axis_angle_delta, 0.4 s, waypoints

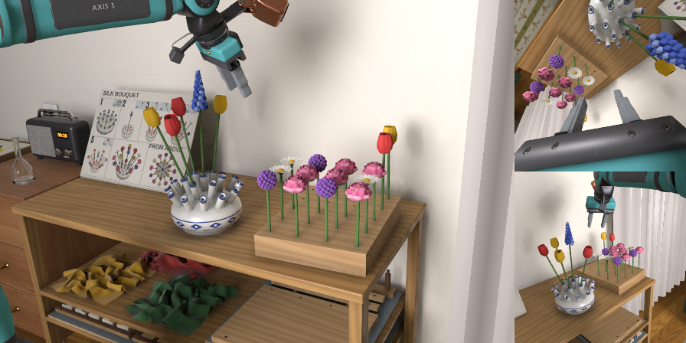R 375 467 360, 22 41 -89, -74 66 13, 50. Base. Camera 740 -611 570, -28 90 -34, 96 28 -6

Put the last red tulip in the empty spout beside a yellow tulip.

position: 16.4 4.9 -2.6; rotation: -0.59 -0.04 0.81 12.1
base: 0.0 0.0 0.0
